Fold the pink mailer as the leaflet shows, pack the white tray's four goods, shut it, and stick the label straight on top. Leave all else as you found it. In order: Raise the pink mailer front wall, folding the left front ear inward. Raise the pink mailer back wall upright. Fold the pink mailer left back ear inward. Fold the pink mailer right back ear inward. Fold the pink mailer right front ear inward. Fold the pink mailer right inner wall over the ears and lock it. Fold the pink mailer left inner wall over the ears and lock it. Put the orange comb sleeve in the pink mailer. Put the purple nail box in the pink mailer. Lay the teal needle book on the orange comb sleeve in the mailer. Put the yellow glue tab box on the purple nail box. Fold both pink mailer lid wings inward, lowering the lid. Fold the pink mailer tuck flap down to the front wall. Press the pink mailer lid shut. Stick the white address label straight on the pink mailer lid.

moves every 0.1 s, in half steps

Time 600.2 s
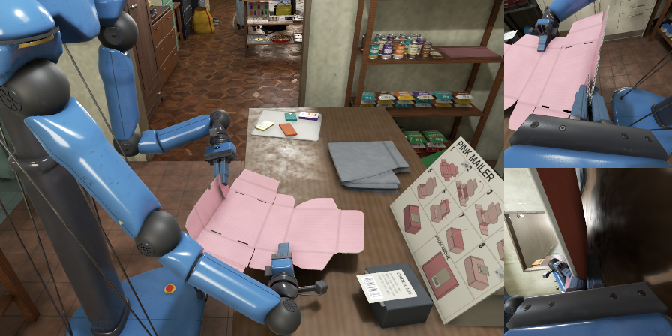C534 R518678419509516598518597483006e446633387 L472667473506555417406531514010e391648512

R496478506493494455500 L497518499506502495500
R490480507492494449500 L498524496508502494500
R484482508489494443500 L498528496510500493500
R476484509489494439500 L500532496513500494500
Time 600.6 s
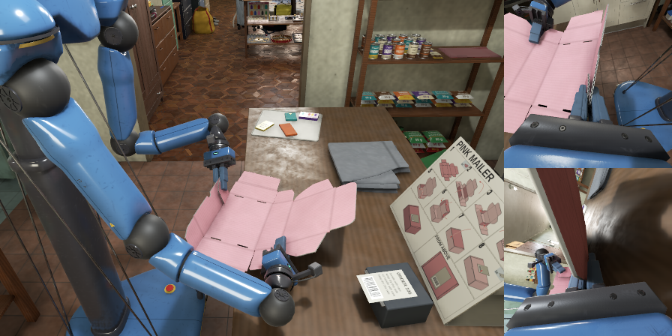C534 R516674420513518598555581478006e439638390 L471672473507560420407534517010e388648512

R467488511489496439500 L502536495516500497500
R463492510489496439500 L508534494518500505500
R464496512489496439500 L515530493517500514500
R480500514488496441500 L530524493516500521500
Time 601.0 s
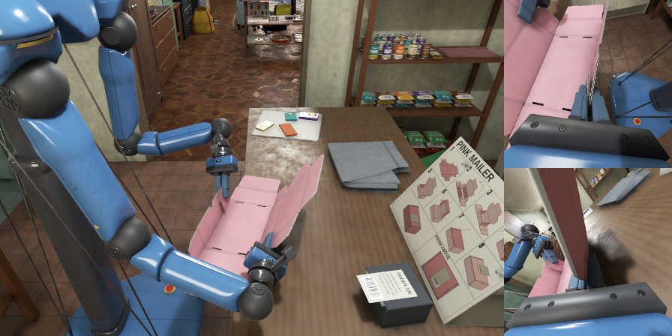C534 R510672422519517597583550474006e426644394 L472679472504568427406527521010e391648513

R498500514488496446500 L547518492515498524500
R514498516488494450500 L560512492514496525500
R527498516489494457500 L566504494509496524500
R534498515490494463500 L564500495507496519500
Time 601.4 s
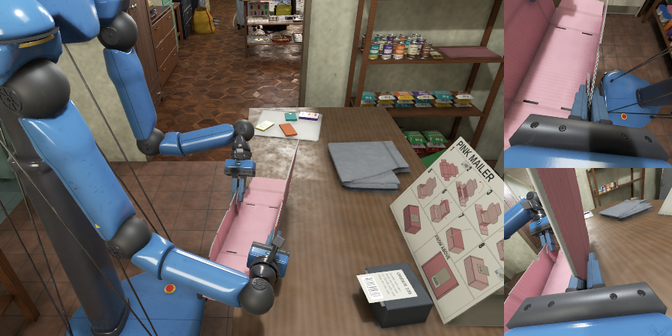C534 R513671424523517596596509475006e426644395 L486682471490574433402504520010e410648513

R534500515490494469500 L557500496504496514500
R529500511496496482500 L544500495
R522500505 L529500496503498501500
R513500505 L514500496
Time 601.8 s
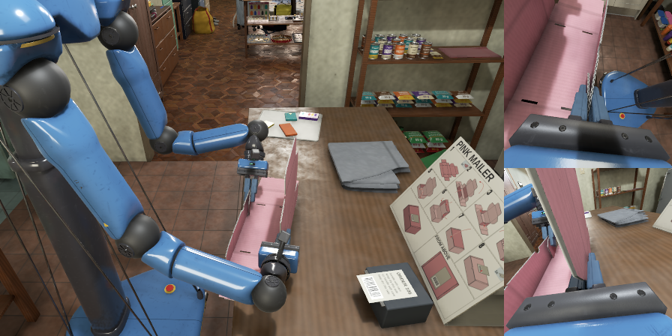C534 R519671425523518596597497477006e432642394 L494682471488574434402499518010e421647513

hold
hold
L503500497500500500530
hold
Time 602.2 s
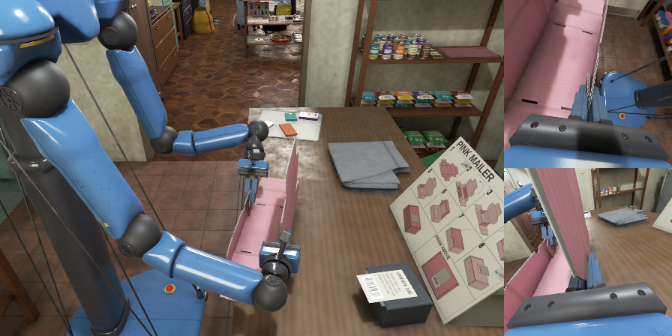C534 R520671425523518596597497477006e433642394 L494682471488574434402499518010e422647512

hold
hold
hold
hold
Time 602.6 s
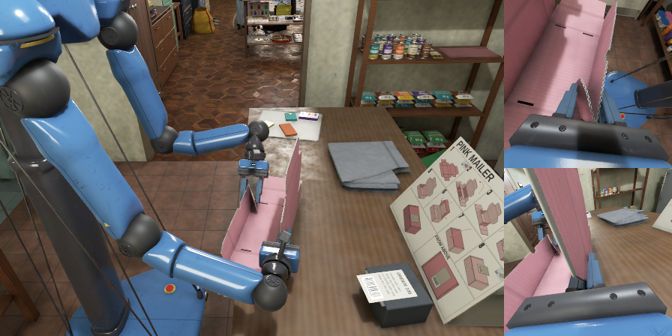C534 R520671426523518596597497477006e432642394 L494682471488574434402499518040e422647512

R498498501500500500500 L500498500
hold
L500494504
L500474524
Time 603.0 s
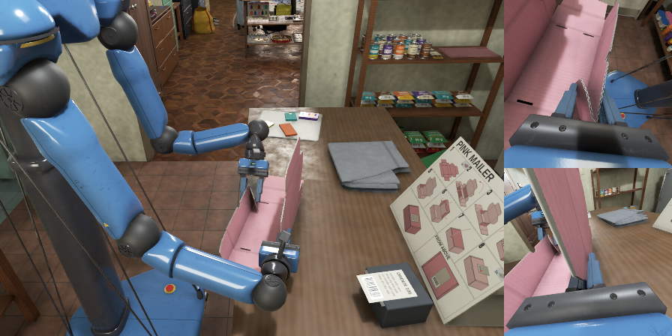C534 R519671426523517596597498477006e432642394 L494681472488574434402499518040e422647512

L500452544501502497500
L507452549499504489500
R498500501 L515464548499510478460
L523476540502522457500
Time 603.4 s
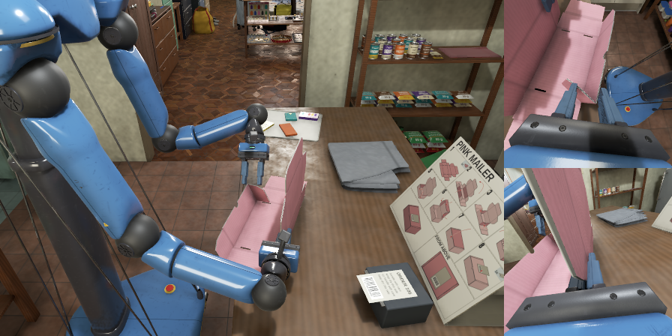C534 R519671426524518595597498476006e432642394 L496671482494575435404512524040e423646515

L529486535504532437500
L531492534509538428500
L536494536514540425500
L537496533519540425500
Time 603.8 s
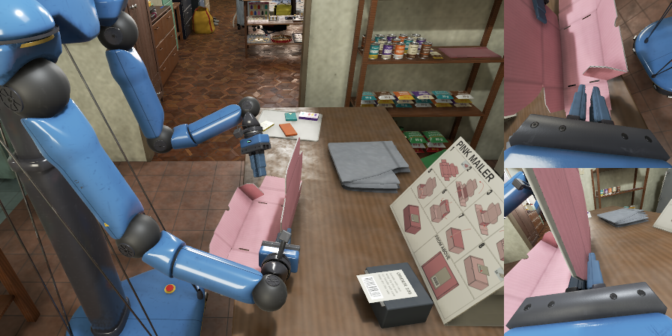C534 R519671426523518596597498477006e432642394 L504670490518578440434555551006e418647515

L539496533524540427500
L537498527528538432500
L537500523530534440500
L547506520526528455500
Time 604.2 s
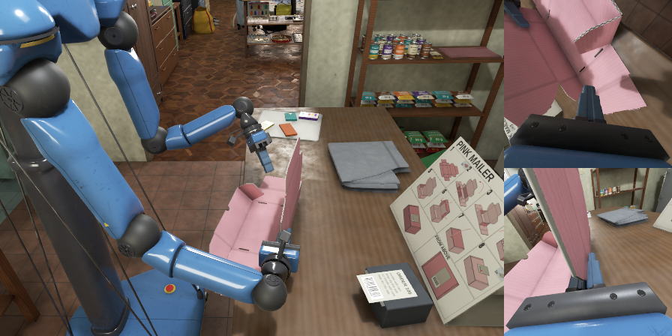C534 R519671426523518596597498477006e432642394 L512670496540576448482562576000e413648515

L560514516516524468500
L583528508511522477500
L601540500509520481500
L605542494507520481500
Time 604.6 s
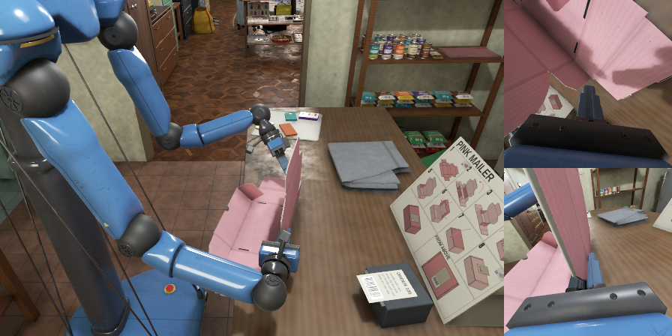C534 R519671426523518596597498477006e432642394 L532677497544573447506557582000e425646517

L599540490506518484500
L572534480503514488500
L541526466500510491500
L507518453498504496500
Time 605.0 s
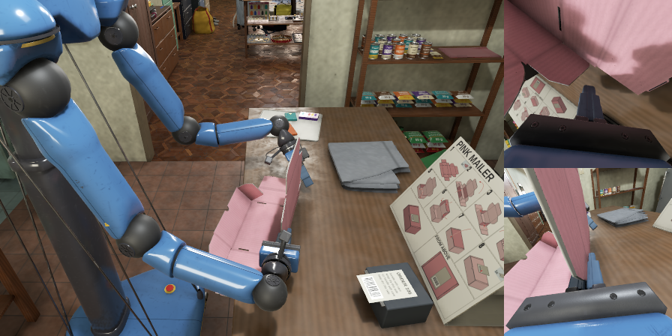C534 R520671426523518596597498477006e432642394 L546684492544570444519554582000e440640517

L479512450498502501500
L455506470504502505500
L439504491510504507500
L432502496513506509500
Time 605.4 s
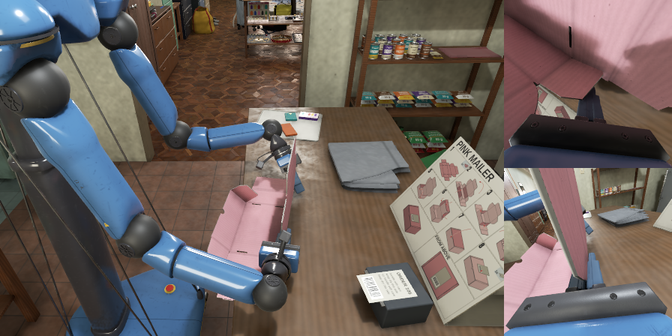C534 R519671426523518596597498477006e432642394 L535685486540574446519551584000e433643515

L430502486517508512500
L431504466524512518500
L435506450529514520500
L455506435530510513500
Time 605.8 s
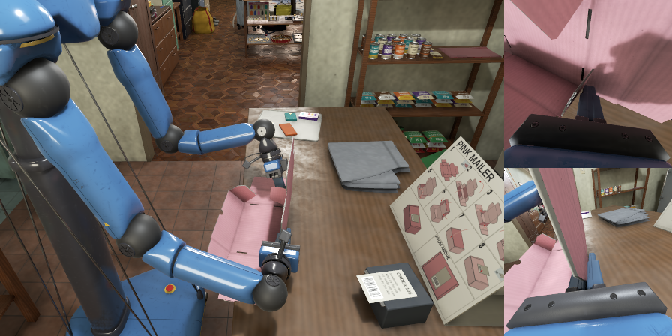C534 R519671426522518596597498478006e432642394 L521686478526587459521537591000e427645511

L476506428527504505500
L495506432524500495500
L511508442522498486500
L519506456517498484500
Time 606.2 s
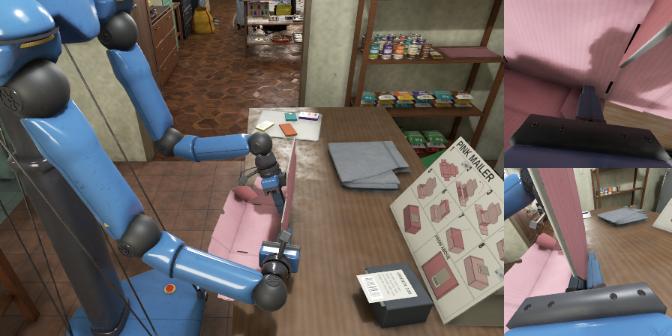C534 R520671426523518596597498477006e432642394 L521688464532592476522518596000e427645505

L522504470509500487500
L513498485505500491500
L501490497
L491484504
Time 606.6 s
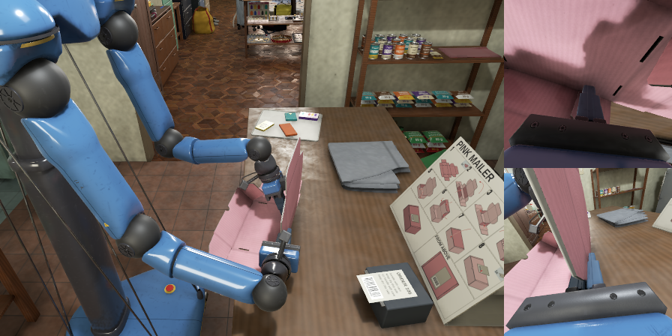C534 R520671426523518596597498477006e432642394 L523687462536591479522513597000e428644503

L481476511499500498500
L464454519501500493500
L453434526504498485540
L455428536508498479540
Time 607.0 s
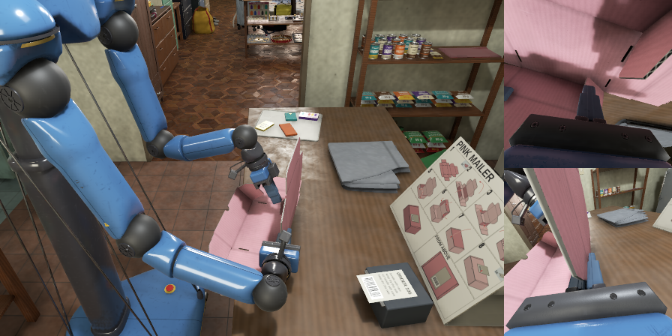C534 R520671426523518596597498477006e432642394 L515676466544588481522510597000e420647506

L464432545511498475540
L476456553510498478540
L489480553509500485540
L496494535506500493529
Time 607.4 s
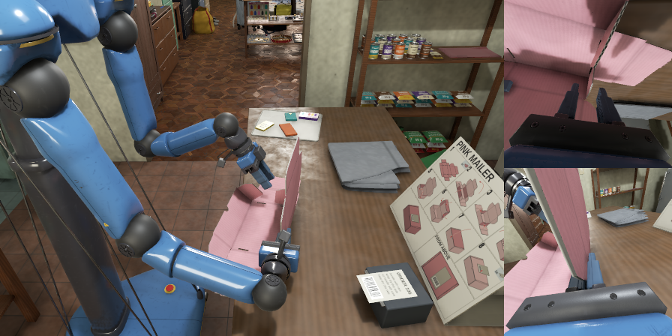C534 R519671426523518596597498477006e432642394 L510667477556582487522500597042e409648511

hold
hold
hold
hold
hold
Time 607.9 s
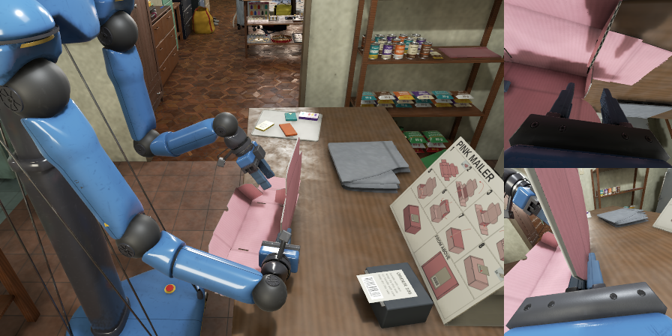C534 R519671426523518596597498477006e432642394 L510667477556582488522499598050e408649511

L482526508500504500500
L465554516500506500500
L464572517500504500500
L473578513500504500500
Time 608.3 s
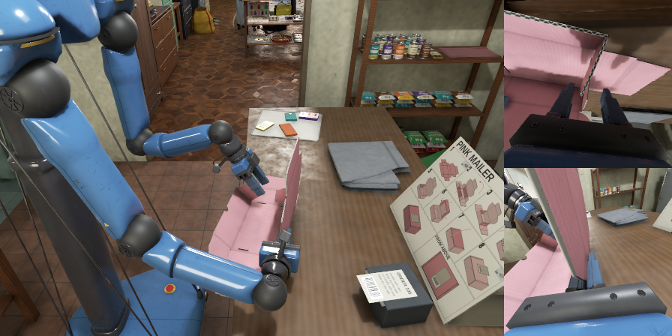C534 R519671426523518596597498477006e432642394 L505678480555582486525499597050e399649514

R496500502498500492500 L494564505
R492500502496500486500 L514540496
R490500502495500485500 L534516489
R488500503496500486500 L547500487
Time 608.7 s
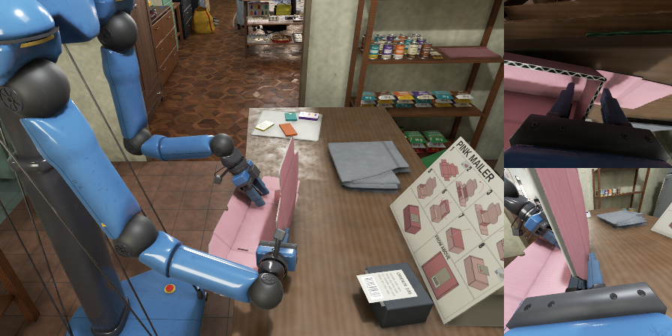C534 R518671426525518595597491477006e429643395 L506687480555582485526500597050e400649514

R490500502498498486500 L551502487
R491502504498498486500 L551506487
R496500502498500490500 L545510488
L535512490
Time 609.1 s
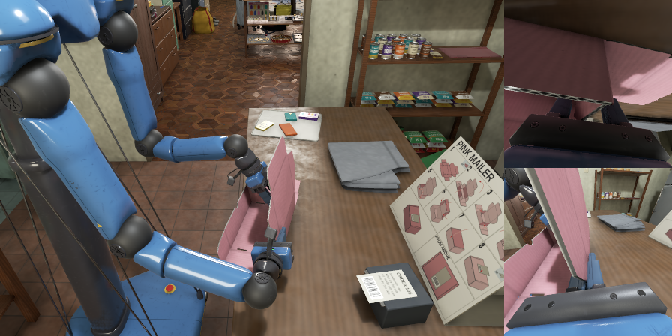C534 R516671426527518595595480477006e426644396 L517687477555582485526500596050e410648511

L520508495
R499498503
hold
L501500502499500498460
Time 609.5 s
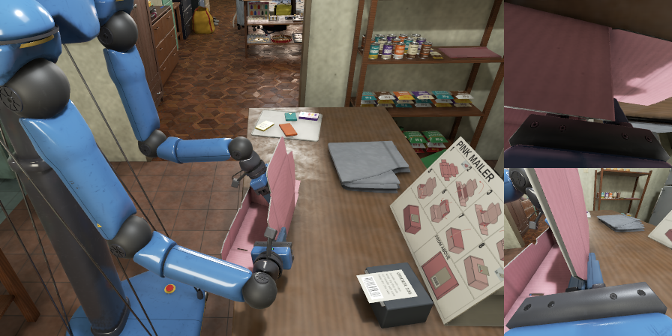C534 R516671426527518595595480477006e426644396 L520688476555582485526500596050e412648510

L501500502499500498460
L500502500500500500460
hold
L500502500500498500466
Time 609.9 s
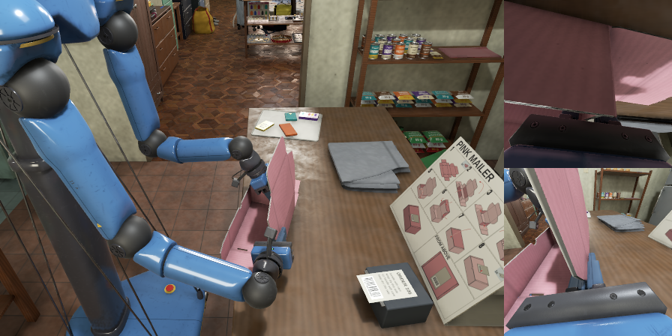C534 R516671427527518595595480477006e426644396 L520688476555582485527500596020e413648510

hold
hold
hold
hold
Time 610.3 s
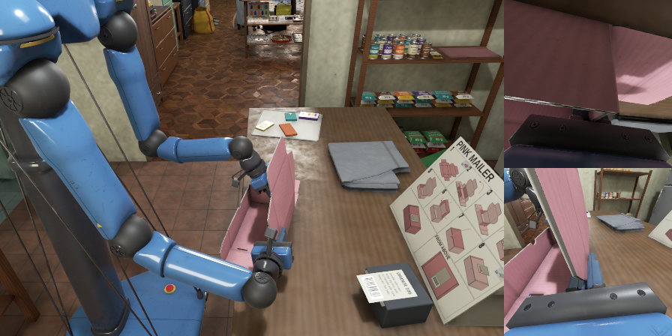C534 R516671427527518595595480477006e426644396 L520688476555582485526500596007e413648510

hold
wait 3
R498500501502498499524
hold
hold
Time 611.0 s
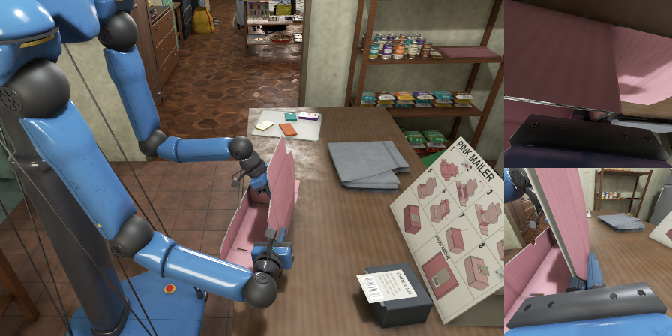C534 R516671427526518595595481477010e427644396 L520688476555583485526500596007e413648510

hold
hold
hold
R499502494496502502500
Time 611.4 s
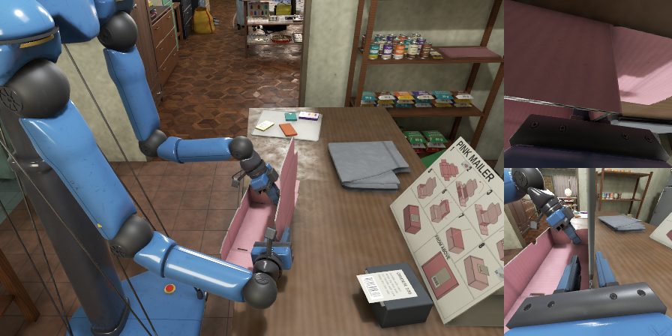C534 R516671427526518595595480477030e427644396 L520688476554583486526500597007e413648510

R490516465483506515500
R481530434469510528500
R474538419462514533500
R470538426460514534500
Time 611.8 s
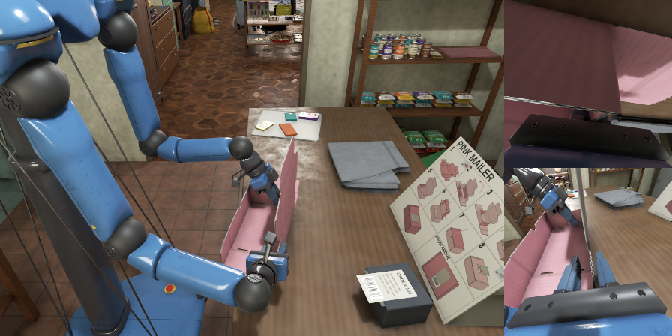C534 R512677414528541587596491473030e423645395 L520688476554583486526500597007e413648510

R459532459459512525500
R453524498458510513500
R452518529456510505500
R457514550453508504500
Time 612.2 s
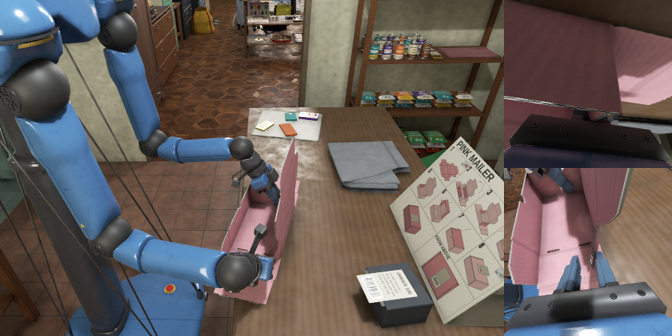C534 R503683411529569566594493466030e411648401 L520688476554583486526500597007e413648510

R472514564451508503500
R488514569448508502500
R509512567446508503500
R526510556446506503500
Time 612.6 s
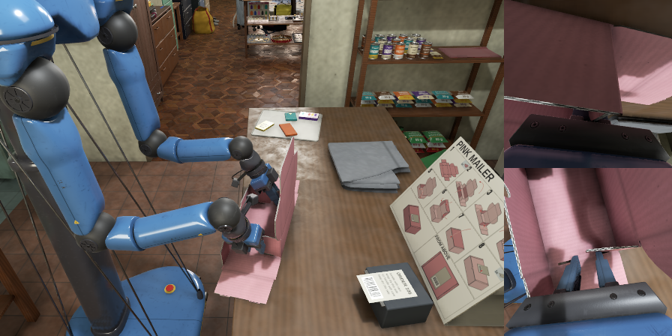C534 R499685424530588537592483465030e404649406 L520688476554583486526500597007e413648510

R536506545456504500500
R542504534469502499500
R540502521482500499500
R534500511490500498500
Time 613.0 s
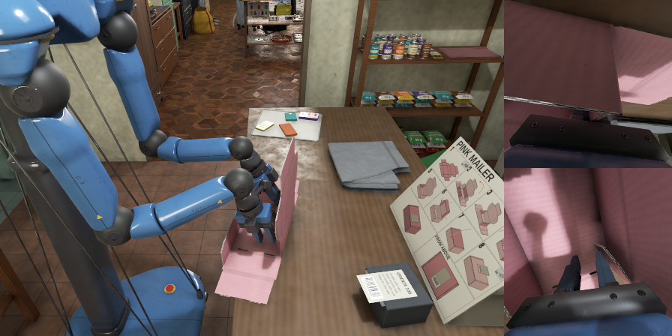C534 R508687434531595507591472469030e414647409 L520688476554583486526500597007e413648510

R520496504495500498500
R503490501
R486486502 L500502500
R471480500504500500528
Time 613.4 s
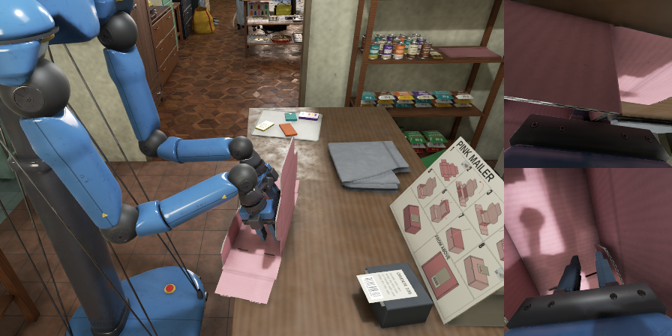C534 R510685434532595505591471470030e415647410 L520688476554583486526500597007e413648510

R450462492509498505500
R431442483513496509500
R417432472517496512500
R411432464517496514500
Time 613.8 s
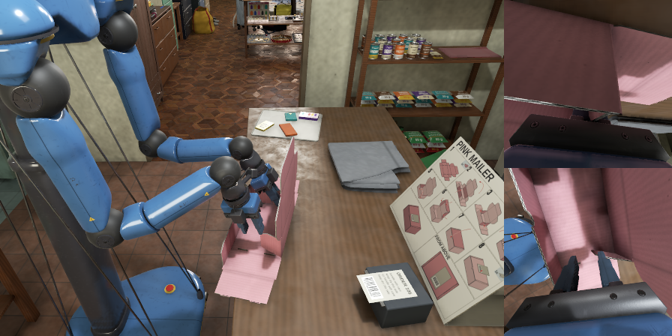C534 R495673431526595514593479469044e407648407 L520688476554583486526500597007e413648510

R400450465512498512500
R390476471506498508500
R391506478
R403534485
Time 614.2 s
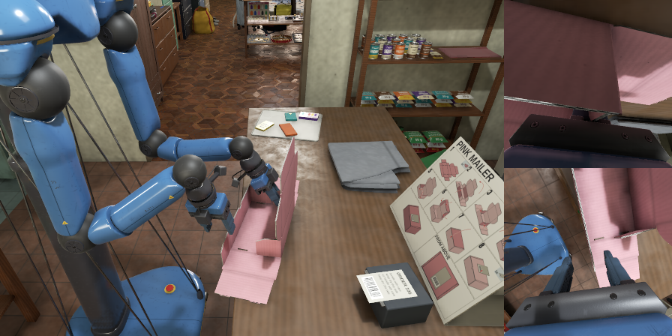C534 R475667424521596521594486470058e389648404 L520688476554583486526500597007e413648510

R437566492
R474584496
R507572497
R532548492
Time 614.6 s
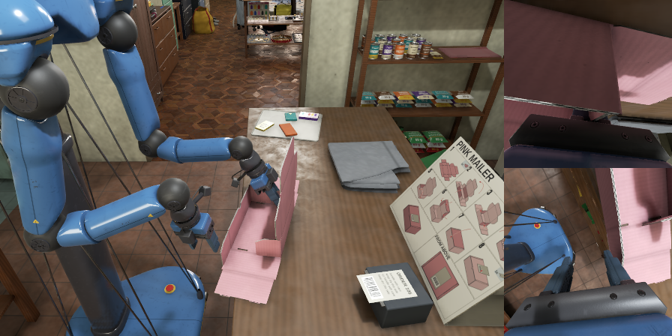C534 R464681423520596520594486470058e375646403 L520688476554583486526500597007e413648510

R550524490
R560508492
R560502510
R551502534
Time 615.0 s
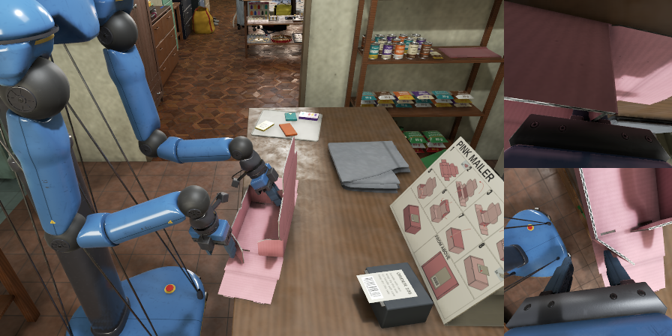C534 R476686422520596521594486470058e387648405 L520688476554583486525500597007e413648510

R538500555
R528500566500500500460
R520500563502500499460
R514498555502500499460
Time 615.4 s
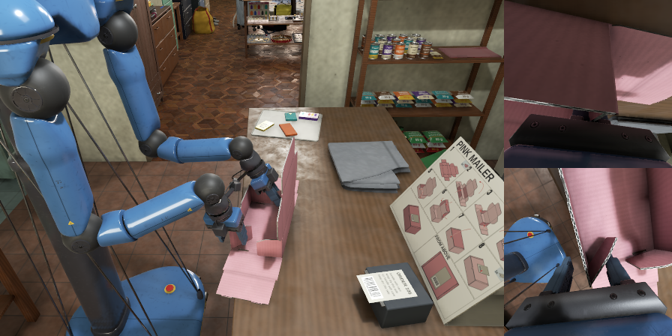C534 R483686435520596520594486470052e396649405 L520688476554583486526500597007e413648510

R509498533500500500460
R502500510500500500471
R500500500
R500500500500500500526
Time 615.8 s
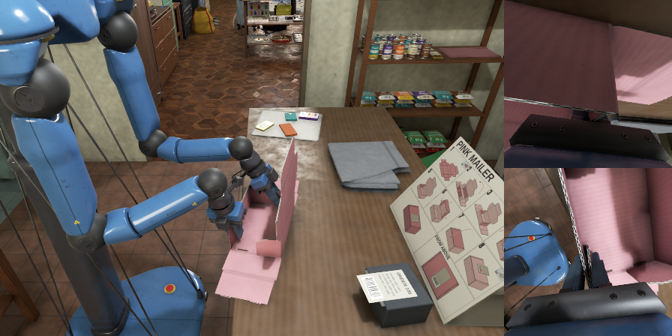C534 R484686440520596520594486470018e398649405 L520688476554583486526500597007e413648510

hold
R502500499
hold
hold
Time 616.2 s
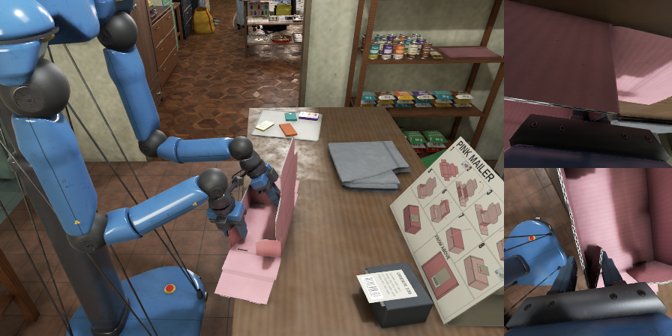C534 R484686439520596520594487470044e398649405 L520688476554583486526500597007e413648510

hold
hold
hold
R498464501503480497500
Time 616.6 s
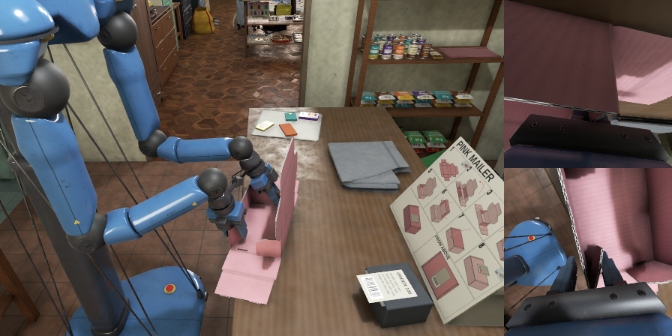C534 R484686439520596520594486470044e398649405 L520688476554583486526500597007e413648510

R496430500505458491500
R495418489506446484500
R499424474508438479460
R507450444506436471460 L499498503497494497500
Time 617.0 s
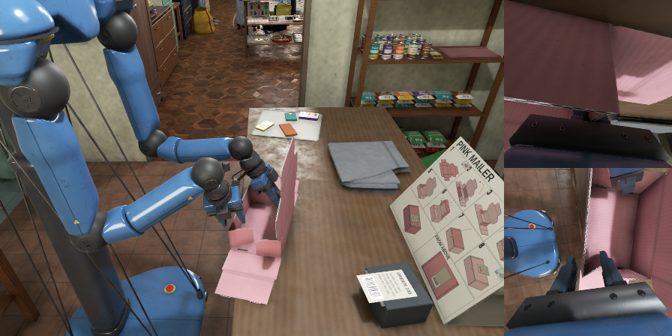C534 R483670437521592533597476507044e400649406 L520688476554583486526500597007e413648510

R517478417504438465460 L496496506495488498500
R522496400501440460460 L491490509491480500500
R525502392500440452500 L489486509489476501500
R526506389495444445500 L489486509492476502500
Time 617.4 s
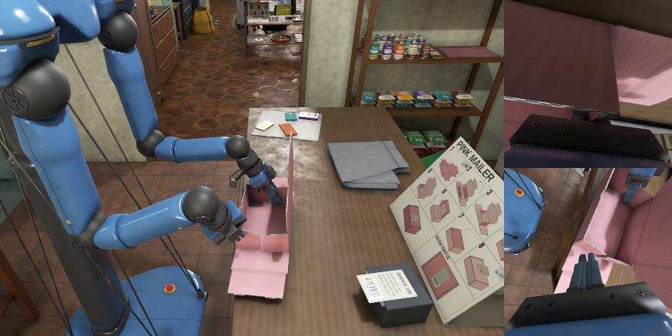C534 R488667416530583547572448547000e399649405 L518686478556582489512505599007e410648510

R528506388490448441500 L488488508492478502500
R529506390485450439500 L492488506491484500500
R527508395482456436500 L495492504496488500500
R516516416481468445500 L496496502
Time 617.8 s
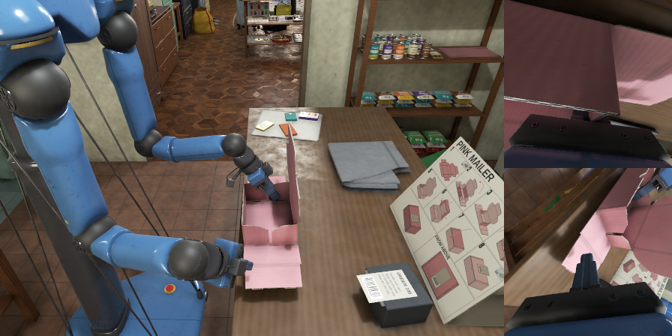C534 R494668392547569555519431570000e403649403 L516684479557582492499510599007e409648511

R506528436486480456500
R494552452502494471500 L498500501497500499500
R481570464517506484500
R482570480520510491500
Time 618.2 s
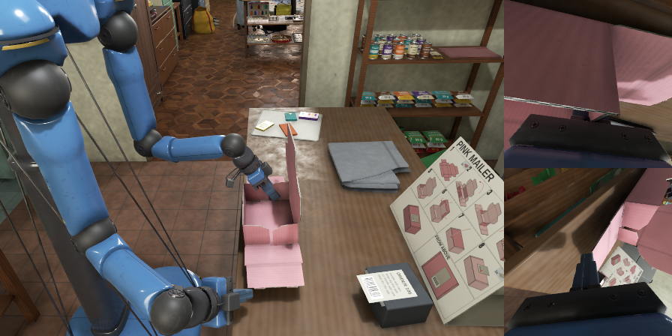C534 R493679380559556559498428570000e402649402 L516684479558581492498511599007e408649511

R489556494515508493500
R504534518507506497500
R522514538503504497500
R528504547499504498500
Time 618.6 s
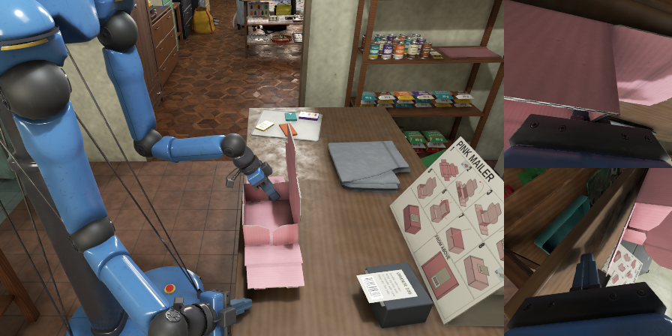C534 R493687382563549560498423564000e400649404 L516684479558581492498511599007e408649511

R526496543499504498500 L500500500500500500500
R517466532 L500504500503500501500
R507434525501498502500 L499508498507500501500
R510422531498494505500 L499512498511500499500
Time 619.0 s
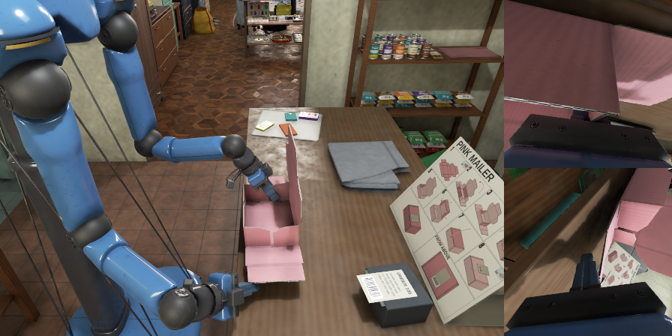C534 R498680391565549559499424564000e398649406 L516685479557582494498508600007e409648511

R518426544496490506500 L499514498513502499500
R528434555494490507500 L499514498513502499500
R536442563491490509500 L500510500511502499500
R539454566485488511500 L500506500
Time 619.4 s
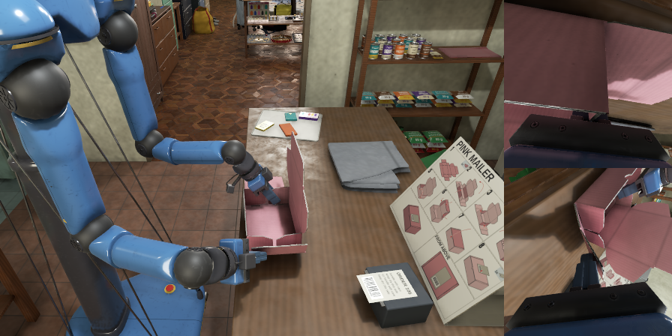C534 R504665403557556560499427569000e401649404 L516688479557582501497501600007e410648510

R540464563480490509500
R535474561475492507500
R525484559472494506500
R516494559466496502500
